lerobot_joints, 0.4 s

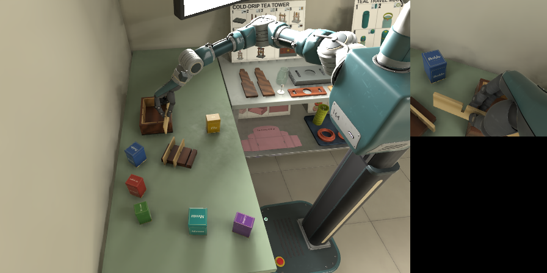R joints 56 70 -65 95 70 -44 44, 588 -316 115, 4 33 -94, 98 -18 -2, 0, tips 15 39 124, 24 54 125, 6 54 125, -9 40 58, -21 40 53. Torso joints 706. Base. Camera 544 430 787, -10 -66 -74, -99 15 0
{"j1.pos": 55.8, "j2.pos": 70.4, "j3.pos": -65.5, "j4.pos": 95.4, "j5.pos": 69.7, "j6.pos": -43.7, "j7.pos": 44.4, "grip.pos": 0, "thumb_x.pos": 15.2, "thumb_y.pos": 38.7, "thumb_z.pos": 124.1, "index_x.pos": 23.7, "index_y.pos": 53.8, "index_z.pos": 125.5, "middle_x.pos": 5.7, "middle_y.pos": 54.2, "middle_z.pos": 125.0, "ring_x.pos": -9.5, "ring_y.pos": 40.4, "ring_z.pos": 57.7, "little_x.pos": -21.1, "little_y.pos": 39.5, "little_z.pos": 52.7, "t1.pos": 706.3, "forward.pos": 0.0, "left.pos": 0.0, "turn_left.pos": 0.0}

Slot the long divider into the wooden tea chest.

{"j1.pos": 56.8, "j2.pos": 65.4, "j3.pos": -61.3, "j4.pos": 71.5, "j5.pos": 95.0, "j6.pos": -46.3, "j7.pos": 4.8, "grip.pos": 0, "thumb_x.pos": 17.0, "thumb_y.pos": 51.0, "thumb_z.pos": 119.8, "index_x.pos": 22.7, "index_y.pos": 46.8, "index_z.pos": 123.5, "middle_x.pos": 5.4, "middle_y.pos": 48.7, "middle_z.pos": 122.1, "ring_x.pos": -9.6, "ring_y.pos": 40.8, "ring_z.pos": 57.0, "little_x.pos": -21.1, "little_y.pos": 40.5, "little_z.pos": 51.7, "t1.pos": 706.3, "forward.pos": 0.1, "left.pos": 0.0, "turn_left.pos": 0.0}
